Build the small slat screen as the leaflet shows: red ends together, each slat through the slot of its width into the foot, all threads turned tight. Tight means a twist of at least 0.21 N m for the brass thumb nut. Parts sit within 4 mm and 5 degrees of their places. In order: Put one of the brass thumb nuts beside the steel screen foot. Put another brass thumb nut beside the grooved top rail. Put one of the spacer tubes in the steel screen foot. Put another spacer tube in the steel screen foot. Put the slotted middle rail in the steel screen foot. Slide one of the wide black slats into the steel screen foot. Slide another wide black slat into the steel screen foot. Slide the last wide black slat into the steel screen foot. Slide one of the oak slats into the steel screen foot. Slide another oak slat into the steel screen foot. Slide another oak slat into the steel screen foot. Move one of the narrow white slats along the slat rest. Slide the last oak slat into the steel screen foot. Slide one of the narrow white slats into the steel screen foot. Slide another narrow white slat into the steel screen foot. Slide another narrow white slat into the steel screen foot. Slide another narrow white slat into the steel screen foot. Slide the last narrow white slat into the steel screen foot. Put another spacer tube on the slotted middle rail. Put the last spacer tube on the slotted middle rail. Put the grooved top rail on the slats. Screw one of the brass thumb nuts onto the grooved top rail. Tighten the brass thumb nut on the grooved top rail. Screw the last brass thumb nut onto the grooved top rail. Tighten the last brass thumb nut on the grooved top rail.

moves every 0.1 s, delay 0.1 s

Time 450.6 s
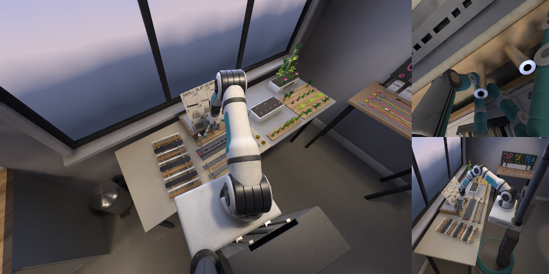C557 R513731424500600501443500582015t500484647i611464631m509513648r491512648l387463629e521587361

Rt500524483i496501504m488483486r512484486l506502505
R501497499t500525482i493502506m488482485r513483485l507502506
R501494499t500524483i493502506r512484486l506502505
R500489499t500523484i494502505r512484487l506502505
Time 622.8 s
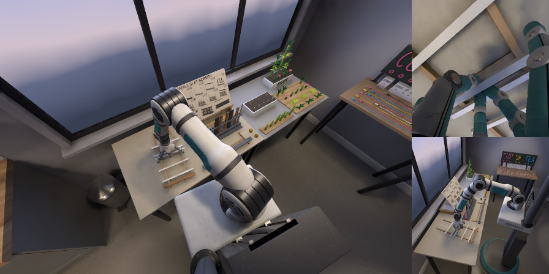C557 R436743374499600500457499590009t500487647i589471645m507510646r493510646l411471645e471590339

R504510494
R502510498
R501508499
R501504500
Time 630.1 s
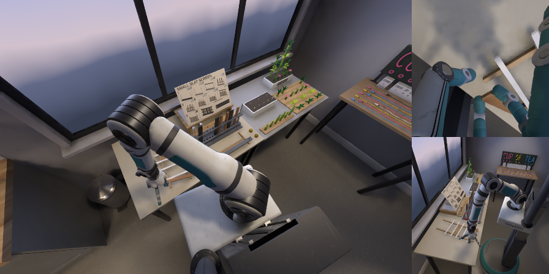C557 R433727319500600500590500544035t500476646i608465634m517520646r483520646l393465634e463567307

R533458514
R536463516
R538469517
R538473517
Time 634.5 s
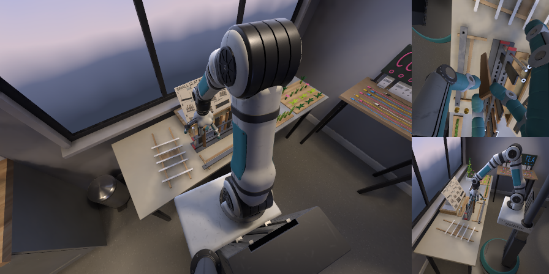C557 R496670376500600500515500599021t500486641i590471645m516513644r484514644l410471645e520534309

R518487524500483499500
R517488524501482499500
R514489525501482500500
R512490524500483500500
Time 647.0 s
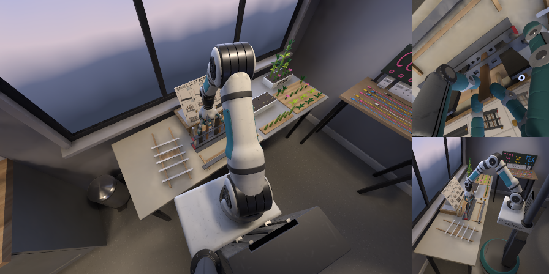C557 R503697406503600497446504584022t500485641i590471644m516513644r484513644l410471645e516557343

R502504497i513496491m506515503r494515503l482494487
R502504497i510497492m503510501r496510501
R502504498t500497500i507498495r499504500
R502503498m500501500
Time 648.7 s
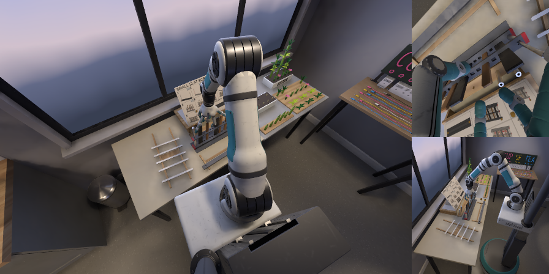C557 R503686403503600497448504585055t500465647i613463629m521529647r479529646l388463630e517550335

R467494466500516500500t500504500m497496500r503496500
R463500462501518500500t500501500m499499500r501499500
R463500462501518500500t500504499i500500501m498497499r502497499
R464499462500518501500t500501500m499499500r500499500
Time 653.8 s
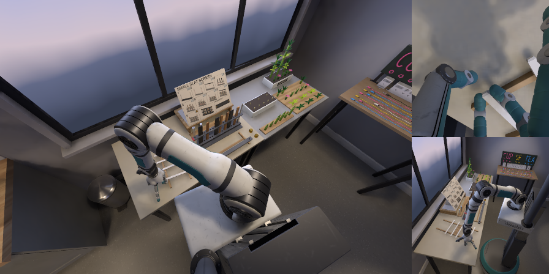C557 R426742326500600500590500543026t500480645i607465634m513517646r487517646l393465634e455585313

R514455506l501500501
R521452509l498499498
R527453511
R531456513
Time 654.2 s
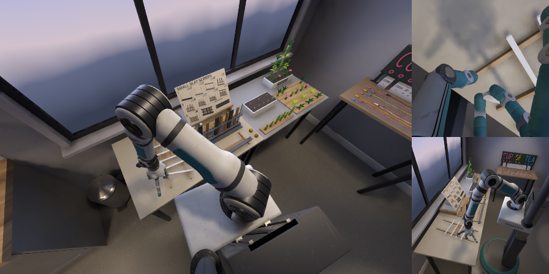C557 R433723329500600500590500543025t500480645i605465635m513517646r487516646l394465635e465567312

R534460515
R537466517
R539470517
R538474516
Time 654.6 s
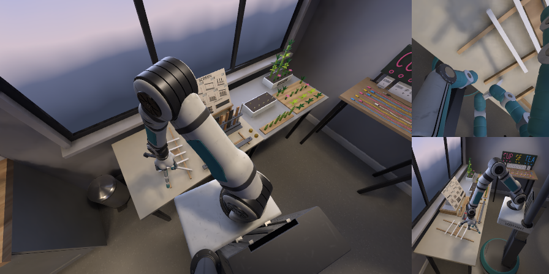C557 R448706336500600500590500543025t500480645i605465635m513517646r487516646l395466636e481552313

R535477515
R529478513
R523478510
R516479506
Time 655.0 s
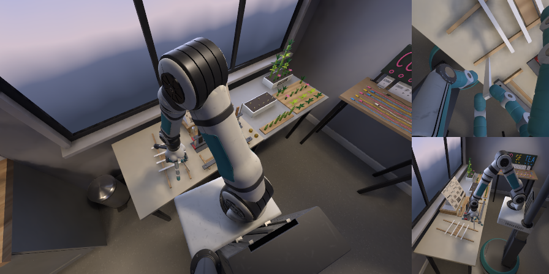C557 R460697342500600500590501543025t500480645i605465635m513517646r487516646l395466636e494543312

R510482503
R505490501
hold
hold
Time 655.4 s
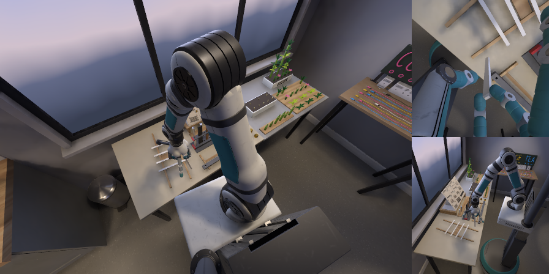C557 R465690344500600500590500543025t500480645i605465635m513517646r487516646l395466636e501539309

hold
R501499500
hold
hold
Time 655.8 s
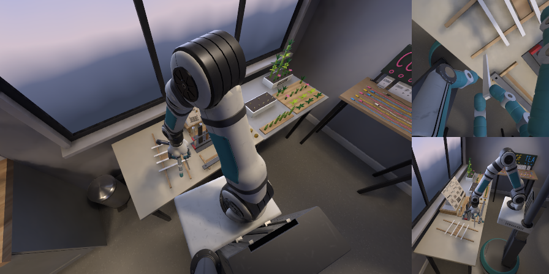C557 R465690344500600500590500543025t500480645i605465635m513517646r487516646l395466636e501539309

hold
hold
hold
hold
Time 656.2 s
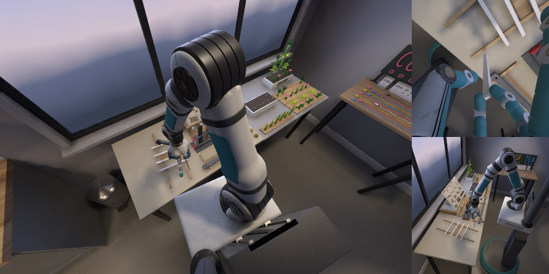C557 R465690344500600500590500543025t500480645i605465635m513517646r487516646l395466636e501539309

hold
R504498501t500501500m498499500r502499500
R507497504500498501500t500505498i498501502m496496498r504496498l498500499
R512496509500495501500t500506497i495502503m495495497r505495497l501501501
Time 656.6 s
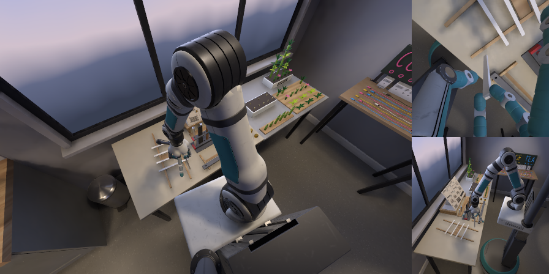C557 R466690345500600500590500543025t500481645i605465635m513517646r487516646l395466636e501539309

R517494513501492500500i494502504l503501502
R523492519501490500500t500503499i494502504m495497498r504497498l504501503
R528491523500487500500i495502503l505501503
R533490528500485499500i495502503l505502503
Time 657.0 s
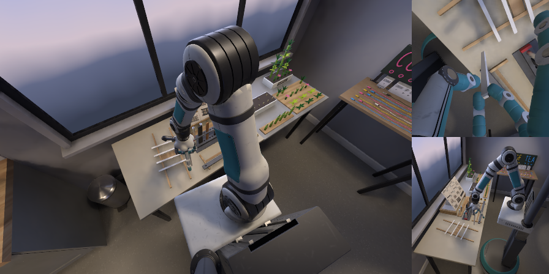C557 R474687352499600500584500555016t500487643i599468640m512513644r488512644l397467638e506538310

R536488531500484499500i495502503l505502503
R538487532500483500500i496501503l506502503
R539488532500482500500i496501503l506502503
R539488532501482499500i495502503l506502503
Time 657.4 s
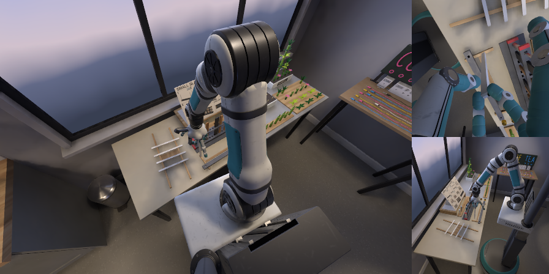C557 R489682366499600500567501574016t500487643i593470643m512513645r488512644l405469642e513537312

R538488532501482499500l505501503
R538487532500482500500i498501501l504501502
R538488532500483500500i499500500
R538488532501483499500
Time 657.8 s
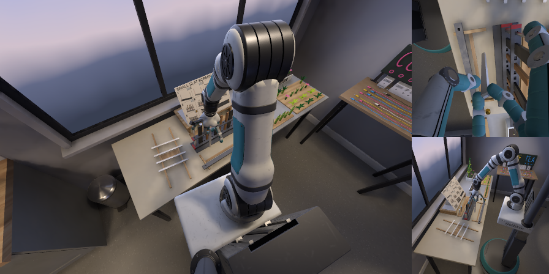C557 R506677381499600500544501590016t500487643i589471645m512512645r488512644l410471645e521537316

R538487532501482499500
R538487532500482499500
R538488531500482499500
R538488532501483500500
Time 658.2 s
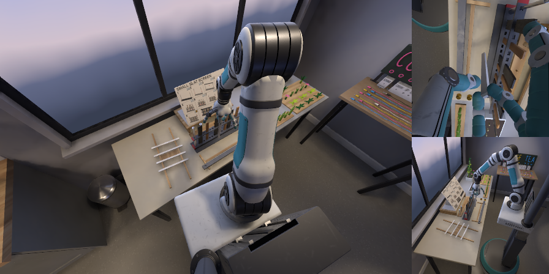C557 R520673394500600500522501598016t500487643i589471645m512512644r488512644l411471645e526539321

R538488532501483500500
R538487531500482499500
R537487531500482499500
R534488532501483500500
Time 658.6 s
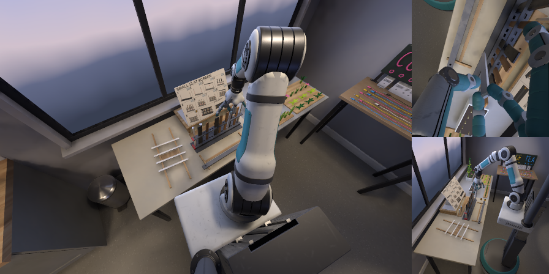C557 R537667408500600500495500600016t500487643i589471645m512512644r488512644l411471645e532543327

R532489532501483500500
R526490532500483499500
R519491532500483499500
R511493530501485500500
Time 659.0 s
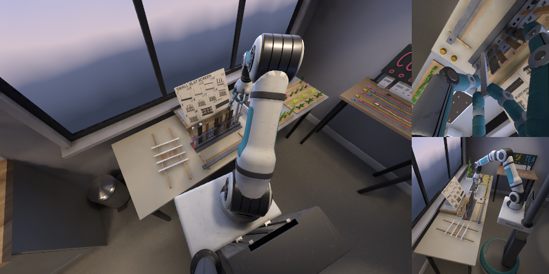C557 R551662425500600499465501594016t500487643i589471645m512512644r488512644l411471645e538550335

R505495526501487500500
R500496520501489500500
R496497515501492500500
R496498509500495500500
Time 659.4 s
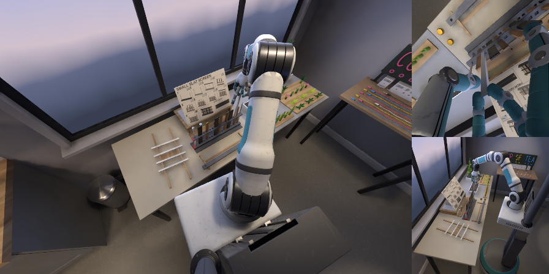C557 R553660436500600500448500585016t500487643i589471645m512512645r488512644l411471645e539557343

R497499505
R498500501501499500500
hold
hold
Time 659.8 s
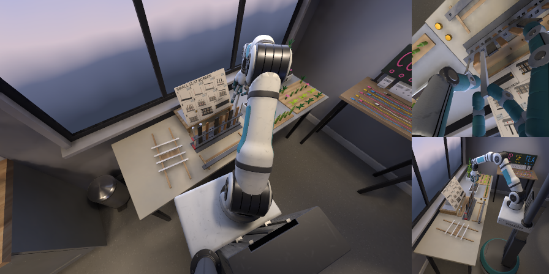C557 R552661438500600500445500583016t500487643i589471645m512512645r488512644l411471645e539559345

hold
hold
hold
R499499498
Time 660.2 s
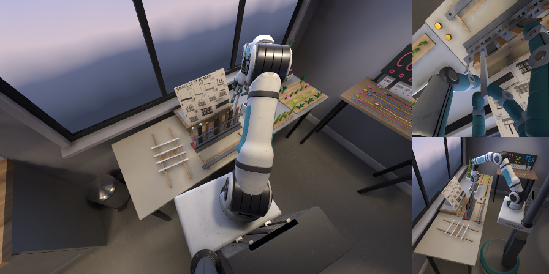C557 R552660438500600500445500583016t500487643i589471645m512512645r488512644l411471645e539559345

hold
hold
hold
hold
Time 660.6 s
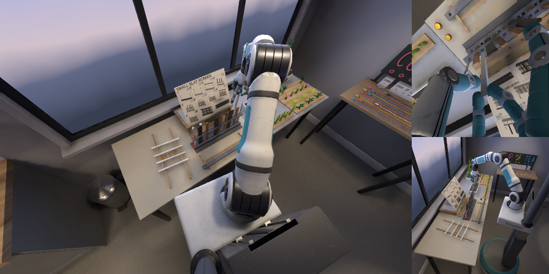C557 R552660438500600500445499583016t500487643i589471645m512512645r488512644l411471645e539559344

hold
hold
hold
hold
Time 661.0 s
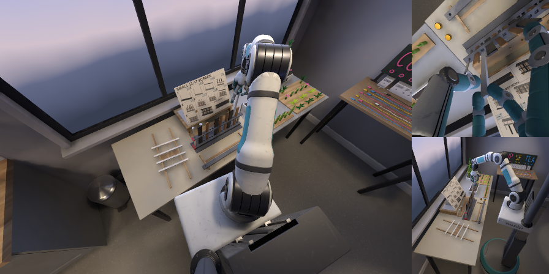C557 R552660438500600500445499583016t500487643i589471645m512512645r488512644l411471645e539559344

hold
hold
hold
hold
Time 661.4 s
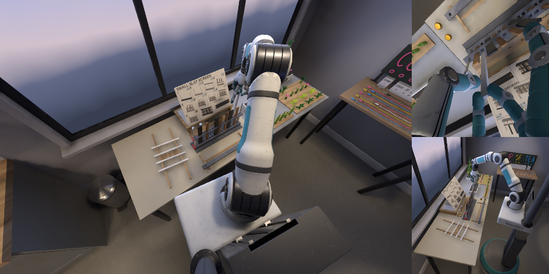C557 R552660438500600500445499583016t500487643i589471645m512512645r488512644l411471645e539559344

hold
hold
hold
hold
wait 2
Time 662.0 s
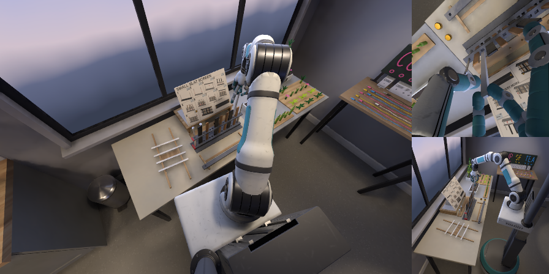C557 R552660438500600500445499583016t500487643i589471645m512512645r488512644l411471645e539559344

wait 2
R500502498
R500505498
R500507498
R500508498
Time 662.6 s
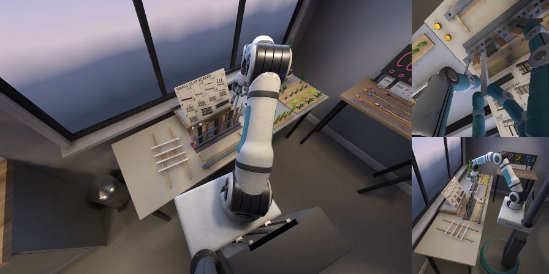C557 R552662438500600500445499583016t500487643i589471645m512512645r488512644l411471645e539559345

R501508497
R501508498
R500508498
R500507498
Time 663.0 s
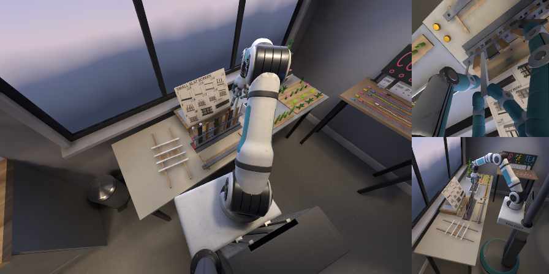C557 R552666438500600500445499583016t500487643i589471645m512512645r488512644l411471645e539560346

R500507499
R500506499
R500503499
hold
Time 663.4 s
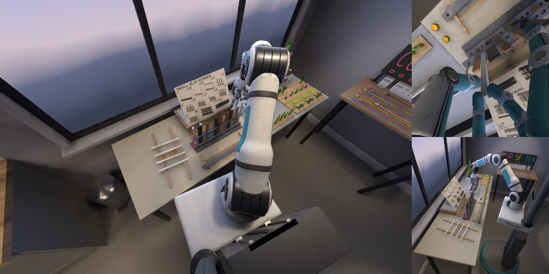C557 R552670437500600500445500583016t500487643i589471645m512512645r488512644l411471645e539561347

hold
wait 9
R499502501499499499500
R498508503498497499500
R497519503498497499500
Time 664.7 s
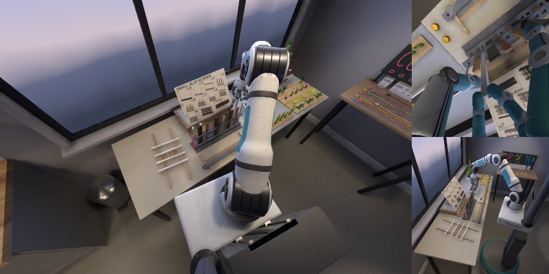C557 R552670438500600500445500583016t500487643i589471645m512512645r488512644l411471645e539562347

R499529501498499499500
R500534500
R500534499
R500529498
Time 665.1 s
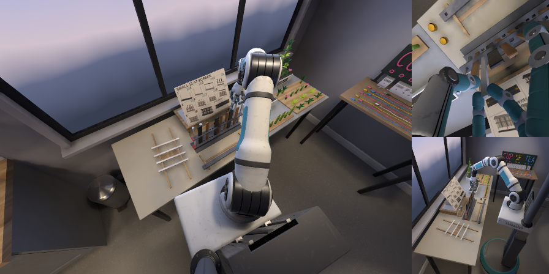C557 R551682439501600497442504582016t500487643i589471645m512512645r488512644l411471645e539570353

R500522498
R500514498
R500507499m496499499l499500500
R501503498t500495501i506498497m499502500r502502500l493498497
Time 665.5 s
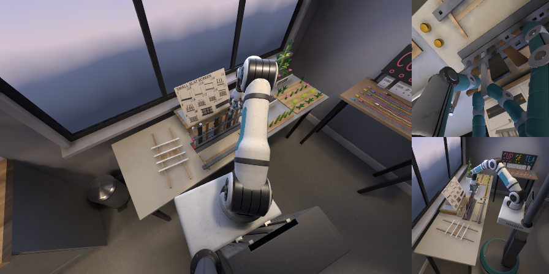C557 R551693439501600497442503582016t500487643i589471645m512512645r488512644l411471645e540575355

Rt500488503i513496492m503508501r498508501l485495492
R501498497t500484504i520494487m505511502r495512502l479493485
Ri514495491m505511502r494511502
Ri509497493m504507501r496507501l491497492
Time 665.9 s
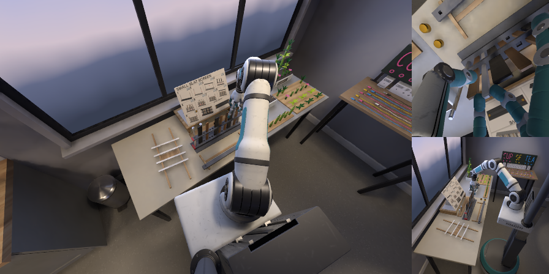C557 R552694438501600497442503582027t500479645i597468640m514517645r487516645l400467640e540575356

Ri506498495r497504501l493498494
Rt500499500l496499496
Rm501500500
Rm500499500r500499500
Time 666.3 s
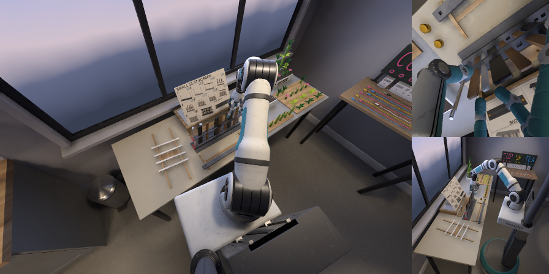C557 R552694438501600497442503582046t500470647i612463630m518526647r482525647l388464630e540575356

Rr500499500
hold
R500494499
R499488498
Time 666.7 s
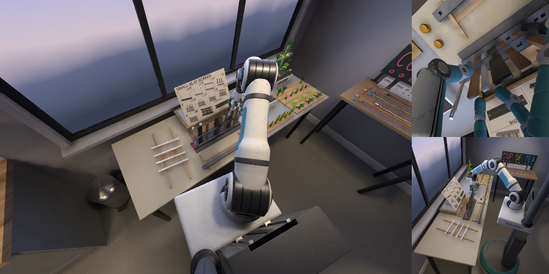C557 R552694438501600497442503582045t500470647i613463629m518525647r482525647l388464629e540575356

R495481496500501500500
R487478494500503500500t500501500m499499500r501499500
R472482491500507500500t500504499m498498499r502498499l501500501
R459490486500511500500t500501500m499499500r501499500l499500500
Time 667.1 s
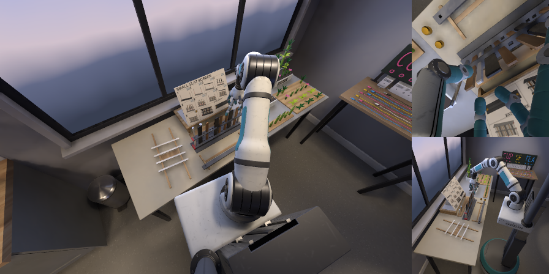C557 R548686437501600497446503584044t500470647i613463629m518524647r482524647l388464629e538570353

R452495484500513500500
R450497483500513500500t500499500
R450497483500513500500
R451497483501513500500l499499499
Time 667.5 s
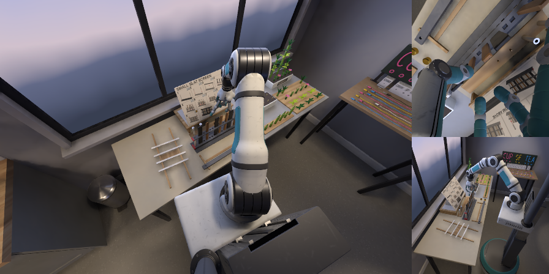C557 R526684430501600497463503593042t500471647i613463629m517524647r483523647l388464630e529563349

R451497483501514500500
R450497483500514501500
R450497483500513501500
R451497483500513500500
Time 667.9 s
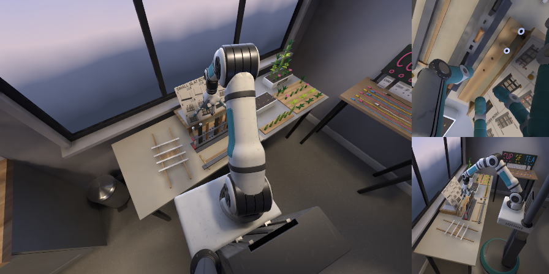C557 R504683423501600498483502599042t500471646i613463629m517524647r483523647l387463629e519559345

R452497483500513500500
R452498483500513501500
R454501481500514501500
R457504478500514500500
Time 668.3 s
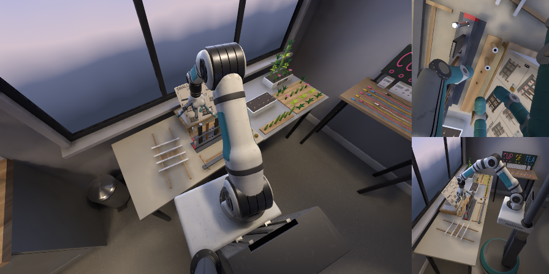C557 R482683415501600498504502600042t500471646i613463629m517524647r483523647l387463629e510557341

R460509475500513500500
R463514473500513501500
R468519470500513501500
R471522467501513501500
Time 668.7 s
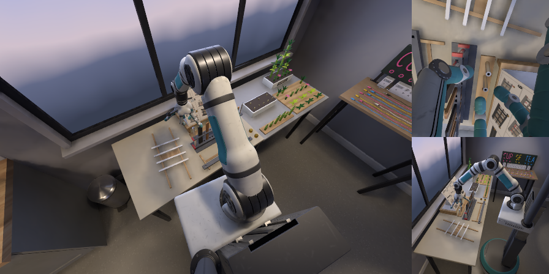C557 R465688404500600498525502597042t500471646i613463629m517524647r483523647l387463629e501558338

R472524465501514500500
R473525464500514500500
R474526465500513501500
R474526465500513501500
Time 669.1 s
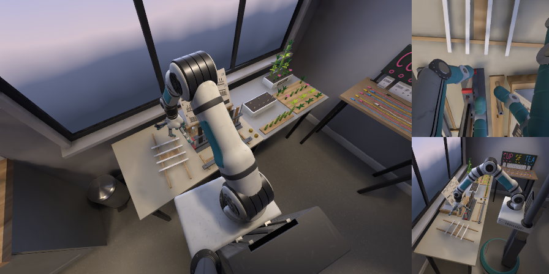C557 R452699389500600499545501590042t500471646i613463629m517524647r483523647l387463629e492560335

R473526465500513500500
R473526464500513500500
R473526464500513501500
R473525465500514501500
